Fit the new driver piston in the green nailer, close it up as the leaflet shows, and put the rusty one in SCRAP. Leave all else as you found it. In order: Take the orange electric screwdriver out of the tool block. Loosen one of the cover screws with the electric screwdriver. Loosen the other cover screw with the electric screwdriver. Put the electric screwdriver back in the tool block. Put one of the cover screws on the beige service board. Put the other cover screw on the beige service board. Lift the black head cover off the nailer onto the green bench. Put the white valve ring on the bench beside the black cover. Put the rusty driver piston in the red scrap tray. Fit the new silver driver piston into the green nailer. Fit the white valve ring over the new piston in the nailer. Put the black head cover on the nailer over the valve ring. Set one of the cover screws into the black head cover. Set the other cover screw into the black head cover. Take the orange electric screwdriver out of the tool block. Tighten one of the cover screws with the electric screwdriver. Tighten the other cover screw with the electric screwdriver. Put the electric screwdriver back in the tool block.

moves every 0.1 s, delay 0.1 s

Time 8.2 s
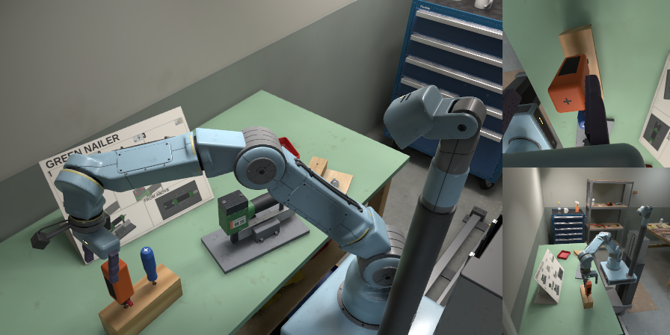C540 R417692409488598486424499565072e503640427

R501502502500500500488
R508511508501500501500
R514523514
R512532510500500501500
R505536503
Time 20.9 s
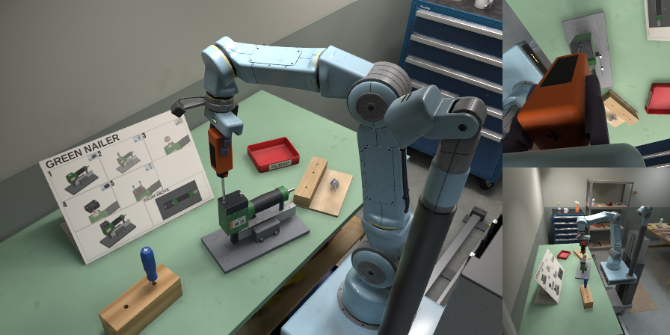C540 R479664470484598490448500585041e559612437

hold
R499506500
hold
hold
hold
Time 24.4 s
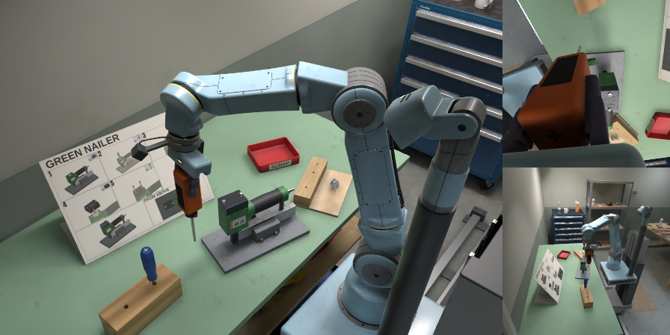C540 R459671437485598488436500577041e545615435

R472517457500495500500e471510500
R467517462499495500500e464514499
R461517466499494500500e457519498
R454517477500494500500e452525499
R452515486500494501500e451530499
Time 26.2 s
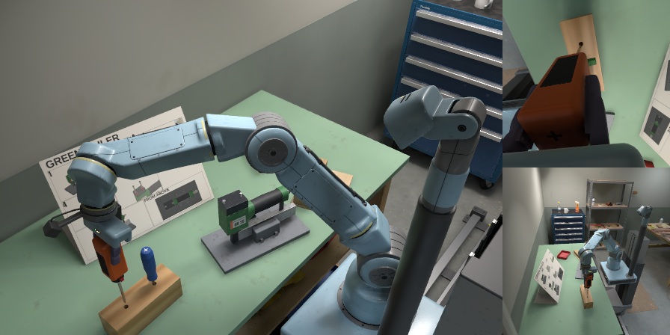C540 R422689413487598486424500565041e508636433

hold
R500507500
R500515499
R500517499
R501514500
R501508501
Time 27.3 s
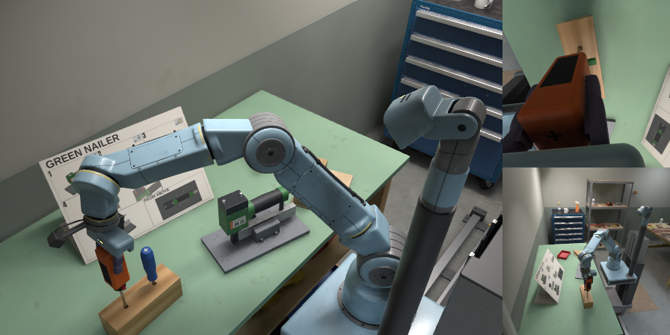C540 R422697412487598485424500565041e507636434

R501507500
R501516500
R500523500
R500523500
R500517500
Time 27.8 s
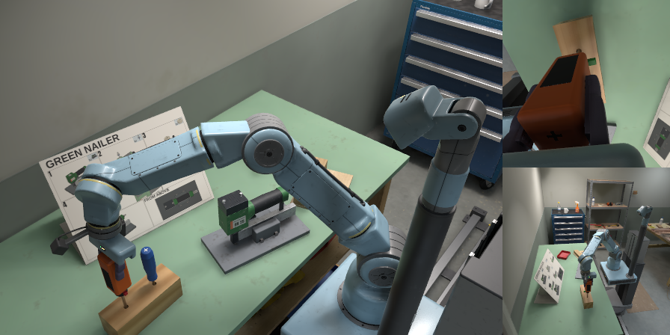C540 R422704412487598485424500565041e506638434

R500510500
hold
hold
R501499500
hold
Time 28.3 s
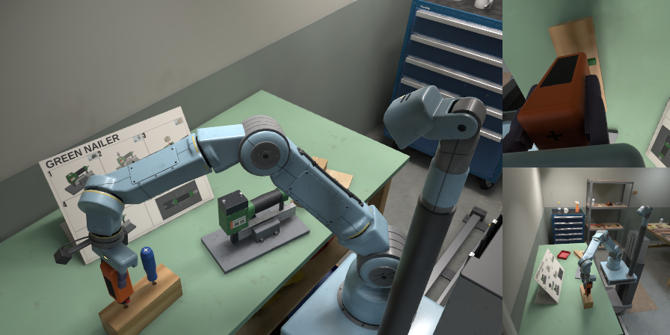C540 R422708412487598485424500565041e505638435

R500499500
R500500500500500500519
R500500500
hold
hold
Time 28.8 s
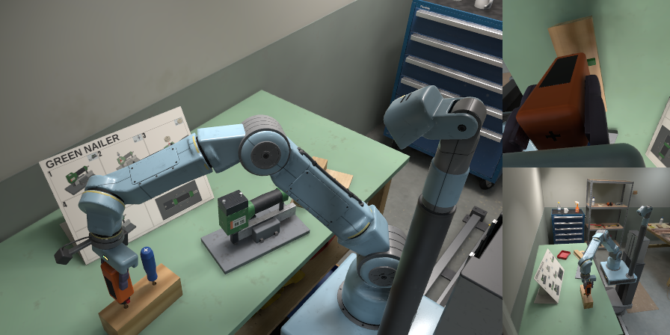C540 R422708412487598485424499565057e505638435

hold
hold
R498496501
R497490503
R498477503
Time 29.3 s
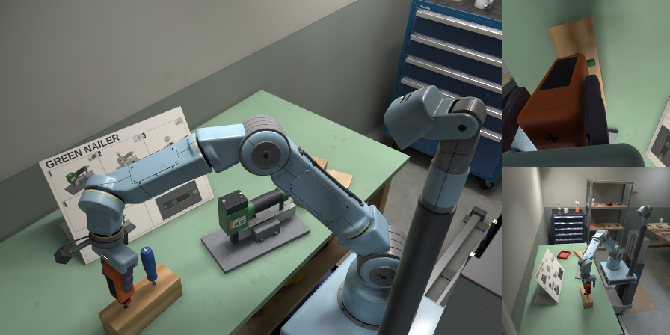C540 R421707413487598485424500565060e505638435

R501465503
R509465509501502499500
R519474519501505498500e520483508
R529489528501507498500e527479513
R536499534502508498500e531478512
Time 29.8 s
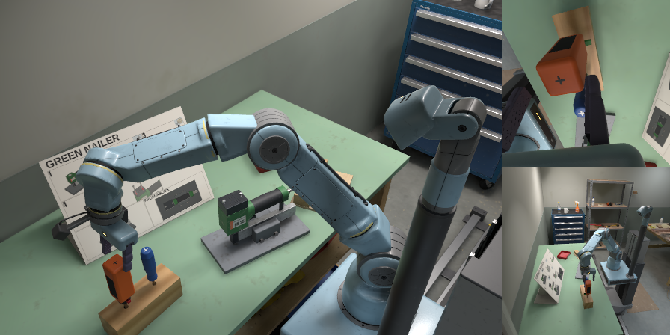C540 R427693419488598487427500568060e514631437

R538505535502508497500
R538505535502508497500
R538505536502508496500
R538505536503508496500
R538506536503509497500
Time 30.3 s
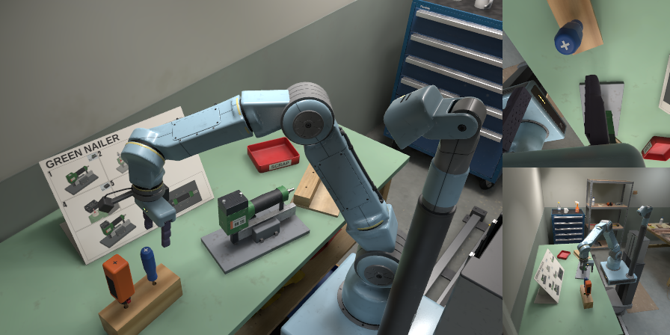C540 R448695438492599492438501578060e531621440

R538505535502509497500
R538504535502508497500
R537505535502508496500
R538505535502509497500
R537506535502508497500
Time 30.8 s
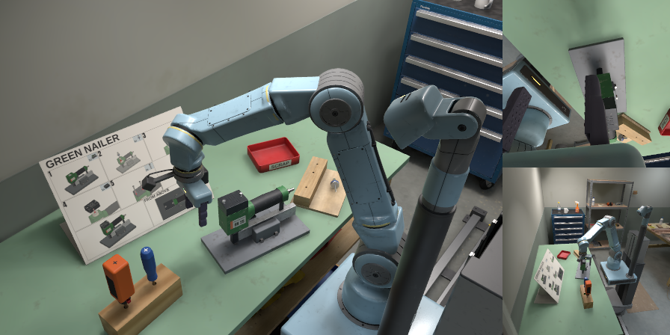C540 R468698456496600497452501587060e544616441

R532505530502507497500
R525503524502506497500
R514501513
R505500504
hold
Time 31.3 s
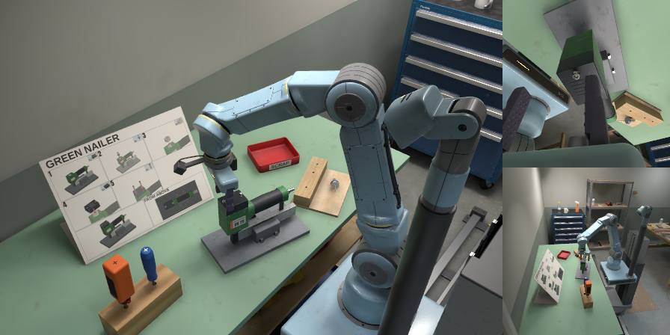C540 R482700468500600500461500592060e549615441

hold
R502509498500500500462
R504516495
R504514495
R502508497
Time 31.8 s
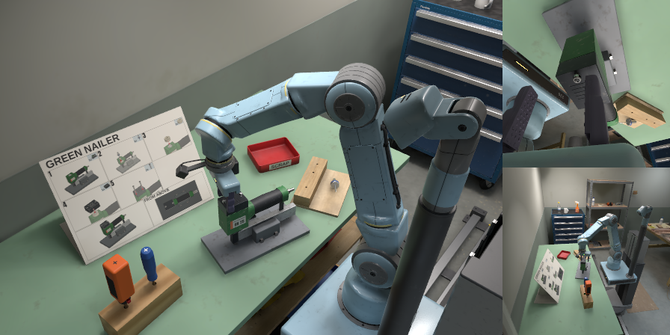C540 R483704467500600500461500592040e549615441

hold
R500501499
hold
hold
hold
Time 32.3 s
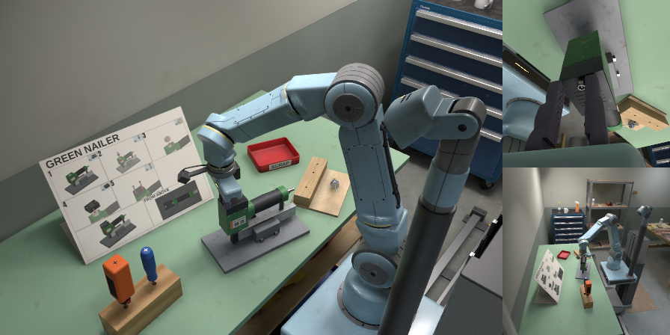C540 R483706467500600500460500592022e548615441

R500500500500500500478
hold
hold
hold
hold
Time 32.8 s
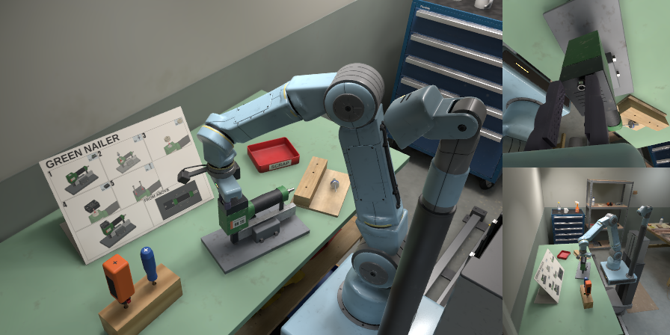C540 R483706467500600500460500592022e548615441

hold
hold
hold
hold
hold
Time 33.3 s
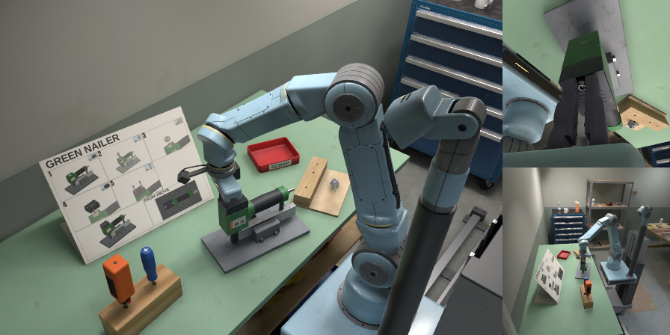C540 R483706467500600500460500592007e548615441

R500500500500498500500
R500499500500491500500
R499498500500484500500
R499497500500481500500
R499498500500482500500
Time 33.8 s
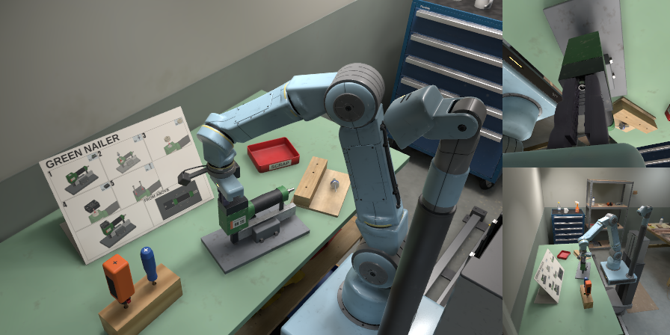C540 R483705467500600500446500584007e549615441

R500499500500490500500
hold
hold
R500487500500500500500
R501474501
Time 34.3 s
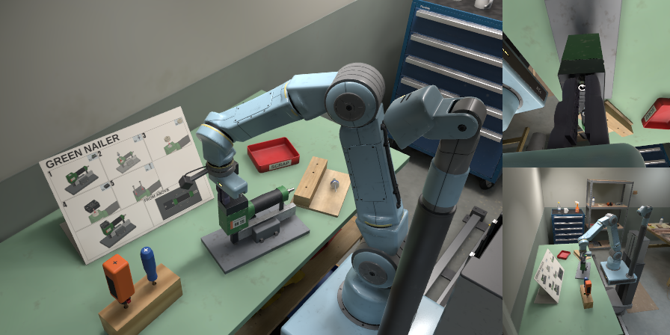C540 R483704467500600500436500577007e550614441

R505469505
R510474512
R520486525
R529498535
R534504541
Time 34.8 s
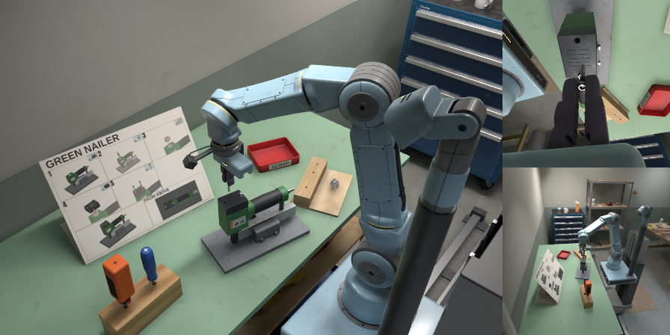C540 R489692474500600500436500577007e557613439

R535507540
R534511539500500500500
R533514539
R532517538
R532520537
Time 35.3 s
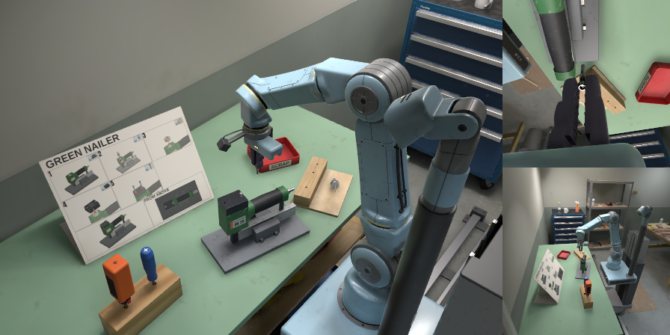C540 R508698495500600500436500577007e559613444

R532521537
R532521538
R531520536e501506525
R532520537
R532520538
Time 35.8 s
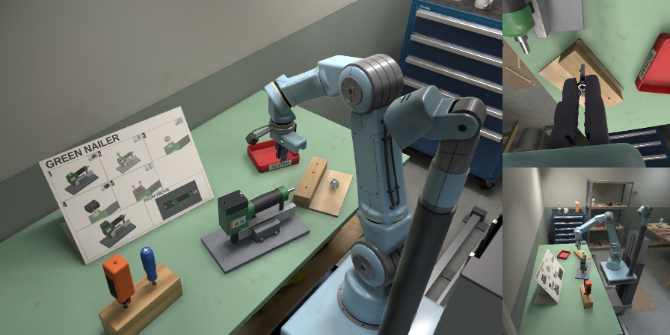C540 R525709515500600500436500577007e559616457

R531521537
R532521536
R533521537500500501500
R531520537
R531520536
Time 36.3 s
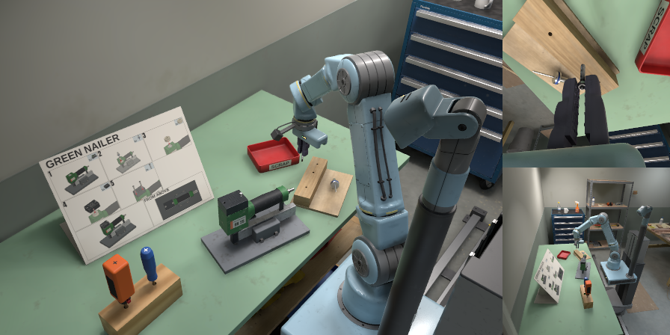C540 R543720535500600499436500576007e561623474

R528518533
R523515527
R513513515
R505512505
R500507500
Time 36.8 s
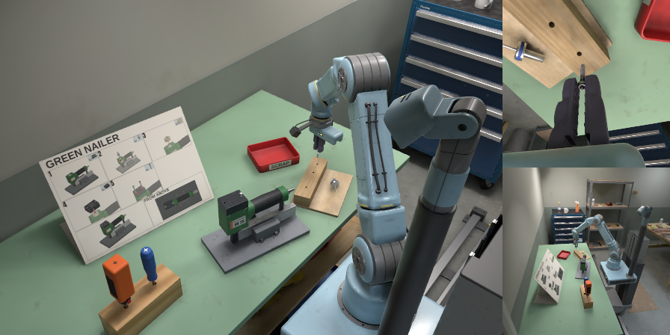C540 R554729548500600500435500576007e563630485

hold
hold
hold
R499504496501500499500
R499508493
R500508495
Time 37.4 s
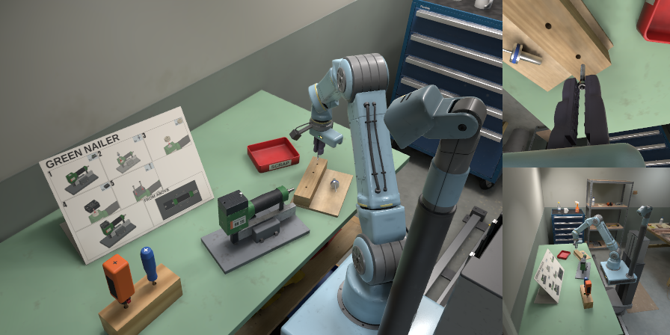C540 R554731547501600501436500576007e562630485

R500506498
R500505500
R500505500
R500503500
hold
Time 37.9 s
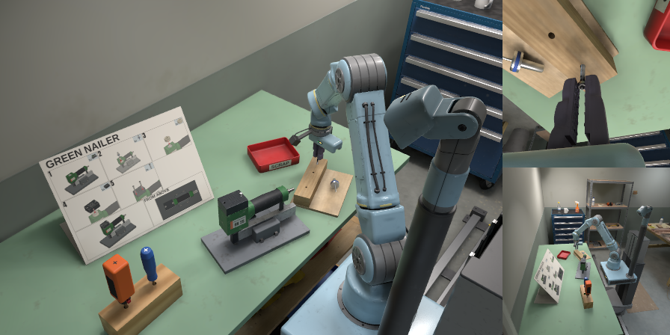C540 R554734546501600501436500576007e562630486

hold
hold
R500509500
R500516500
R500513500
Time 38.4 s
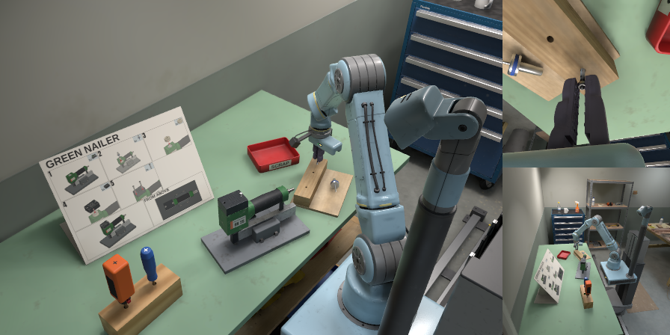C540 R554738546501600501436500576007e561632488

hold
hold
hold
R500501500500500500514
hold
hold
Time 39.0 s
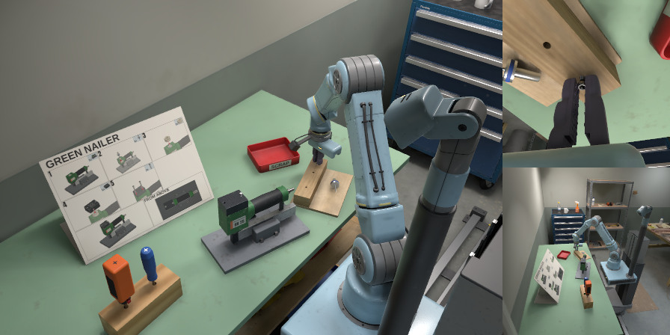C540 R554739546501600501436500576016e561632488

hold
hold
hold
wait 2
R499496502
R496491501
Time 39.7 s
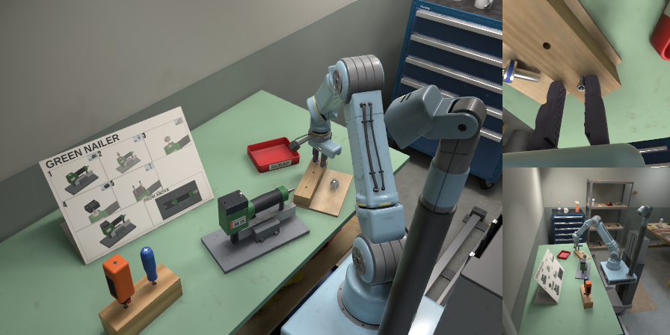C540 R554738547501600501436500576021e561632488

R488483491500501500500
R480476479500503499500e496484476
R473474469500504499500e494480468
R469476463500504500500
R467477460500505500500
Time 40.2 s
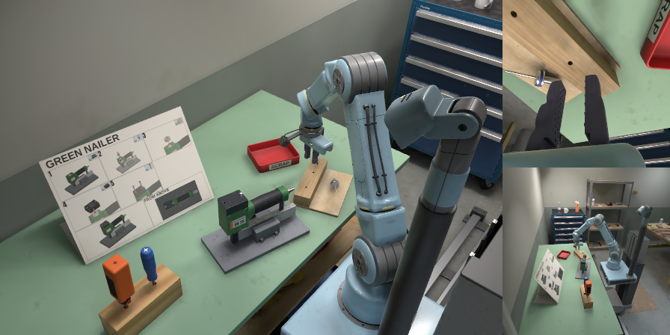C540 R542727535501600501439500580021e558624475

R468477460500505500500
R468477460499504500500
R467477460499504500500
R467477461500505500500
R468478461500505500500
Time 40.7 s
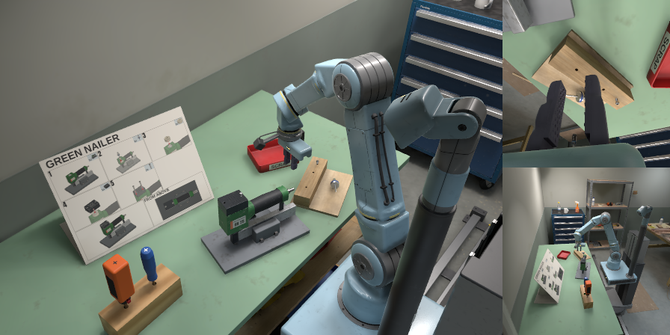C540 R525714513501600501447500585021e556616456

R467478460499505500500
R467477461500504500500
R467478460500504501500
R467481459500505501500
R465487458500505500500
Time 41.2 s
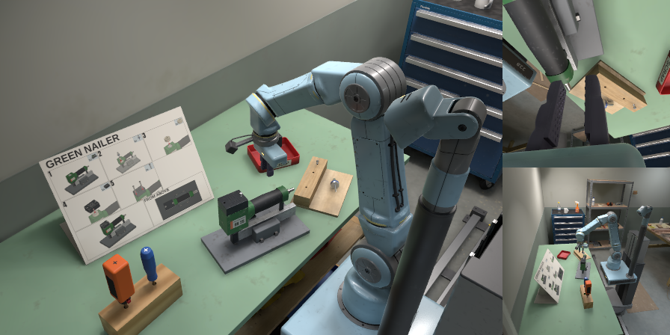C540 R507703492500600501455499589021e558613443

R465492458499504500500
R469496462499504500500
R476499471500503500500
R486500483500502500500
R495500494
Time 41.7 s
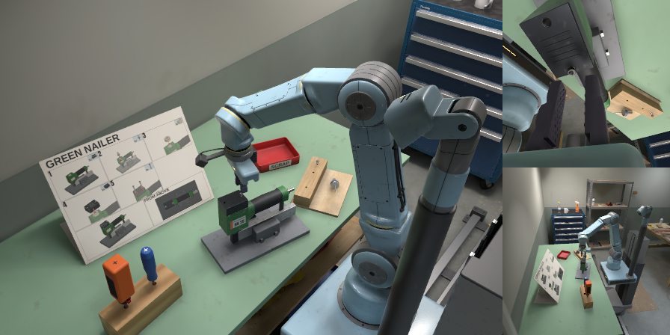C540 R492701475501600500461500592021e555613439

hold
hold
R503508499
R505514498
R505512497
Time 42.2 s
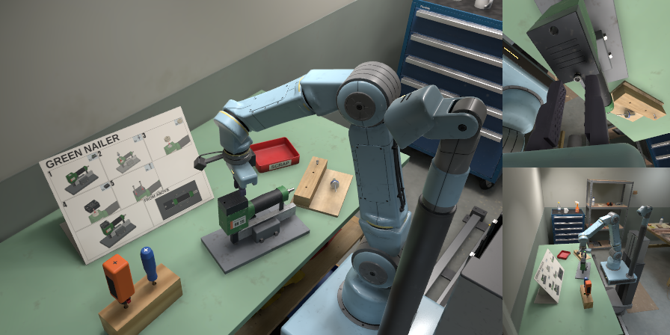C540 R493704474500600500461500592021e554613439

R503507497
R501503498
hold
hold
hold
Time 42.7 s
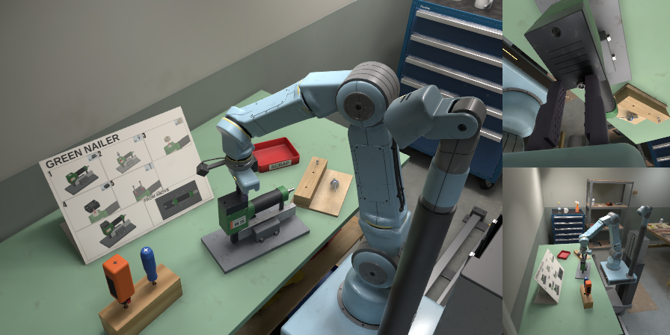C540 R494706473500600500461500592021e554613439

R500500500500500500478
hold
hold
hold
hold
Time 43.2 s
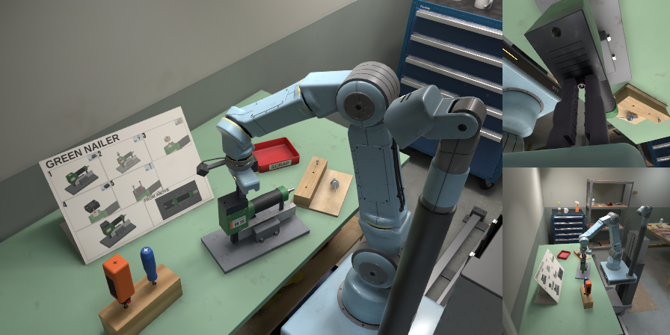C540 R494706473500600500461500592008e554613439

hold
hold
hold
R500500500500495500500
R499499500500488500500
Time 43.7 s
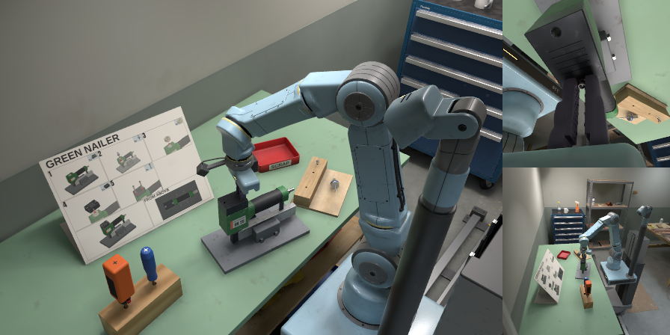C540 R494706473500600500458500591007e554613439

R499498500500483500500
R499497500500481501500
R499497500500484501500
R500499500
hold
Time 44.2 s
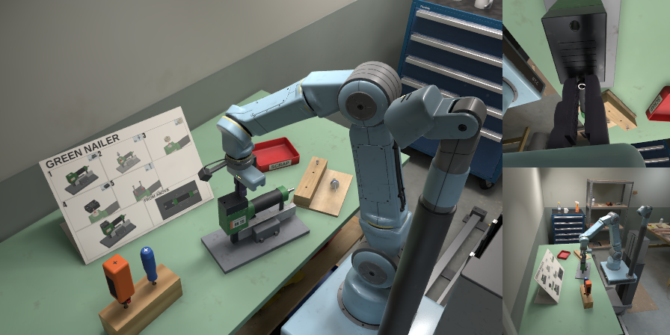C540 R494704473500600500436499577007e555613439

hold
hold
R500487500
R501474501
R505469505
R510475512
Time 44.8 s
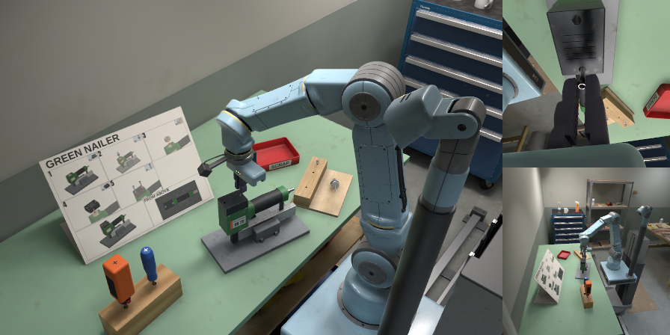C540 R494697473500600500436499577007e559612437

R519491523
R529506534
R533516538
R532520537
R532523537
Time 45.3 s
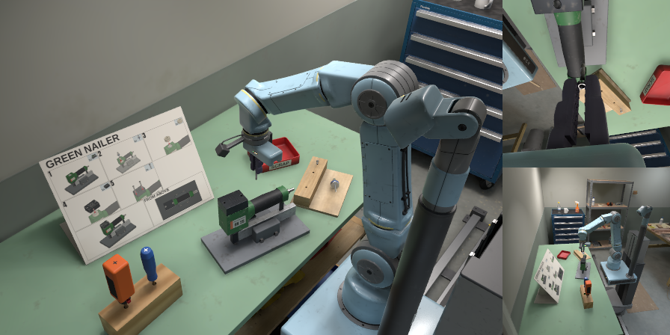C540 R507697488500600500436500577007e561612440

R532523537500499500500
R532523537
R531522536500500500500
R531523536
R531523536
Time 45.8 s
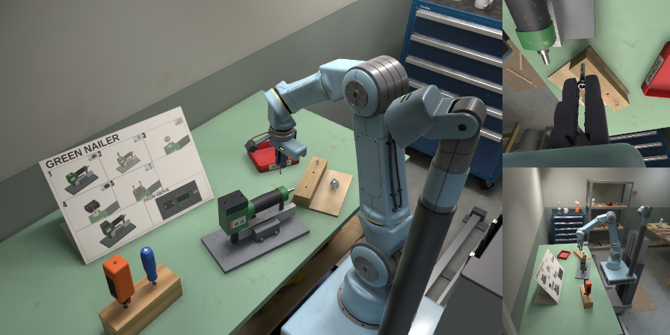C540 R525710508500600500435500576007e558615451

R531523536e500509531
R531522536
R532523536
R530523535500500500500
R527520532
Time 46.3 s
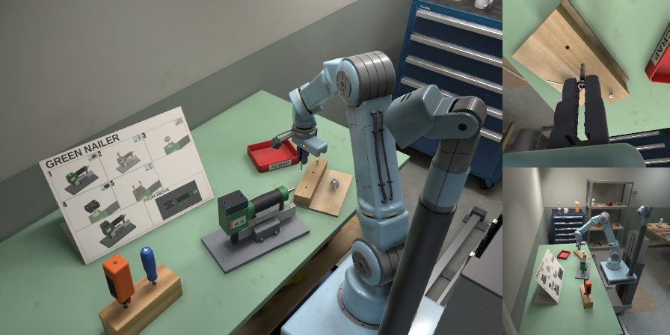C540 R542722527500600500435500576007e559621469

R523517526
R513514514
R504512505
R500507500
hold
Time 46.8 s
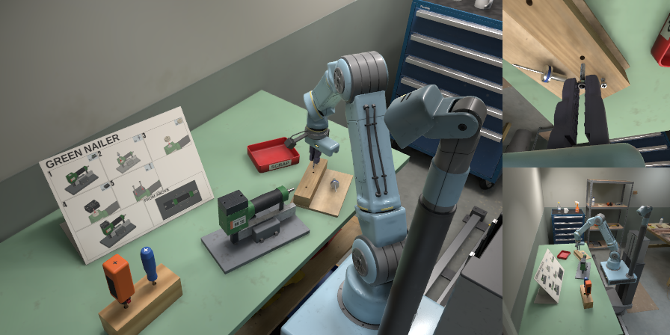C540 R550730536500600500435500576007e559625477

hold
hold
R500503500500500499500
R500506499
R500506499500500499500
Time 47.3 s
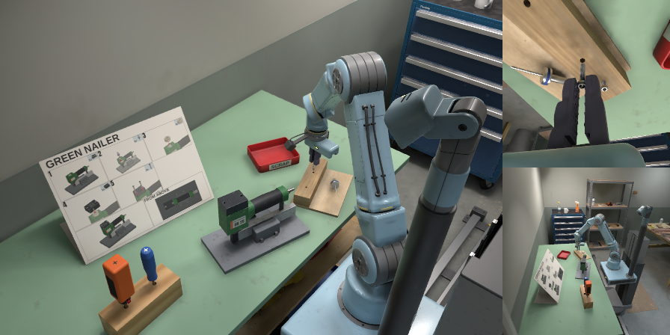C540 R550732536501600500435501576007e559626478

R501505500
R501505500
R500505500
hold
hold
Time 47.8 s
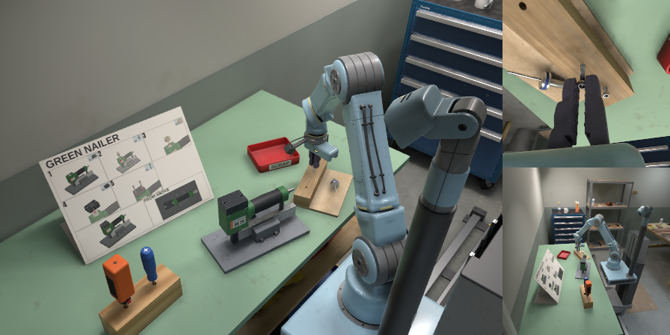C540 R550734536501600500436501576007e558627479

hold
R500509500
R500516500
R500513500
hold
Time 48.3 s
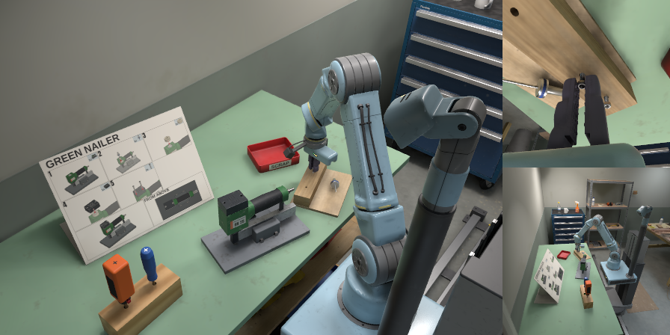C540 R550738536501600500435501576007e557628482

hold
hold
hold
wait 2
R500500500500500500514
hold
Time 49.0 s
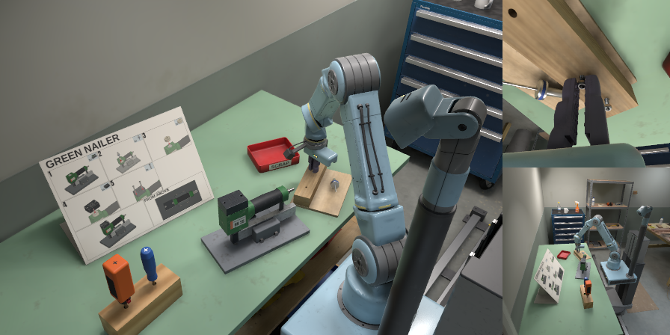C540 R550738536501600500435501576011e557628482

hold
hold
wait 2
R499496502500500500538
R496491502
R489481494
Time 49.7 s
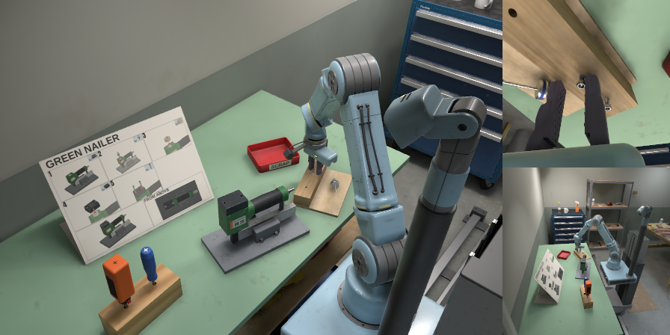C540 R549737537501600500436501576026e557628481

R481472484500501500500
R473467475500502500500
R469468471500503500500
R467468468
R468467468500502500500
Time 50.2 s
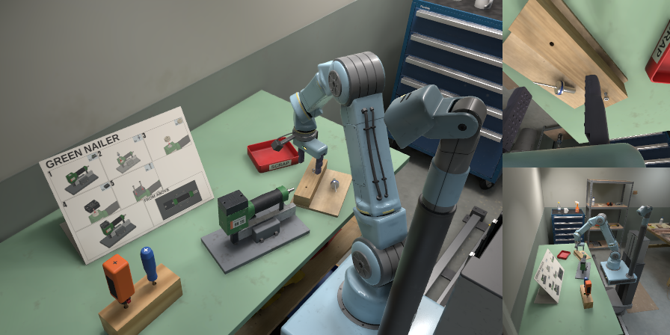C540 R537722526501600500438500579060e555619464

R468468468500503500500
R467468468500503500500
R465471467
R465476466500502501500
R463484465500503501500
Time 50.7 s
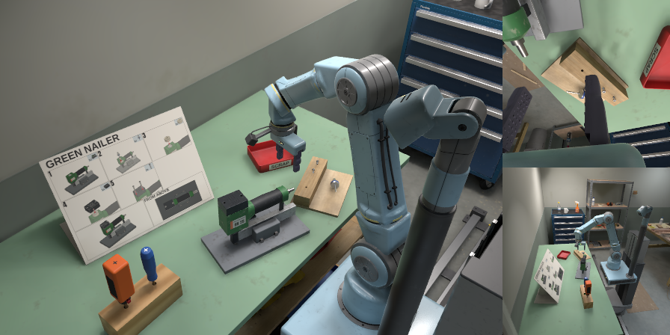C540 R519706508501600500441500581060e557614448

R461490462499503500500
R460496461499502500500
R461499461500502500500
R460500461500502501500
R460500462500502501500
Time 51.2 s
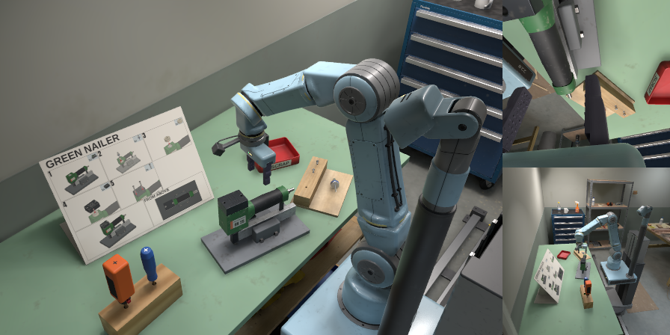C540 R498702488500600500446500584060e552614442

R466500466500502500500
R473500472500502500500
R484501485
hold
hold
